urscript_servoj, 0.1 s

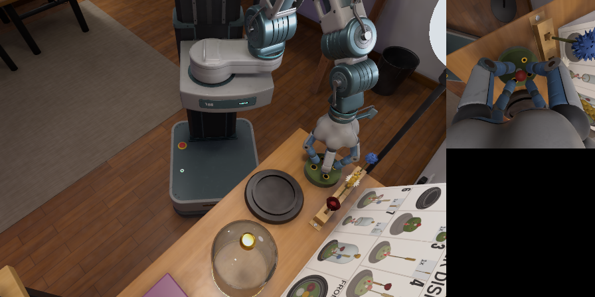R joints -87 65 14 124 1 32 48, 411 296 57, 18 5 -98, 88 -46 14, 37, tips 0 -28 158, 28 0 157, 0 28 157, -28 0 158. Torso joints 523. Base. Camera 790 -22 714, -56 5 -83, 7 100 1
servoj([-1.5174, 1.1386, 0.2369, 2.1630, 0.0198, 0.5508, 0.8402])
rq_move(197)
set_thumb([0.000, -0.028, 0.158])
set_index([0.028, 0.000, 0.157])
set_middle([0.000, 0.028, 0.157])
set_ring([-0.028, 0.000, 0.158])
set_torso([0.523])
set_base([0.000, 0.000, 0.0000])

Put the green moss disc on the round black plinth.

servoj([-1.5172, 1.1393, 0.2358, 2.1635, 0.0192, 0.5506, 0.8398])
rq_move(206)
set_thumb([0.000, -0.023, 0.158])
set_index([0.023, 0.000, 0.157])
set_middle([0.000, 0.023, 0.157])
set_ring([-0.023, 0.000, 0.158])
set_base([0.000, 0.000, 0.0002])
